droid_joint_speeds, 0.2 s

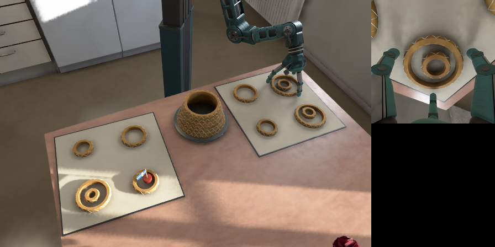R joints 22 16 106 -17 -85 -158, 469 -189 29, -1 0 -100, -66 75 0, 148, tips 0 -84 153, 73 42 152, -73 42 153. Torso joints 735. Base. Camera 310 -1276 948, -18 60 -78, 96 29 0

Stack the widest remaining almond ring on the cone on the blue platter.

[-0.01, -0.03, -0.07, -0.01, 0.10, 0.04, 0.00, 0.000, 0.000, 0.000, 0.000, 0.000, 0.000, 0.000, 0.000, 0.000, 0.000, 0.000, 0.000, 0.00]
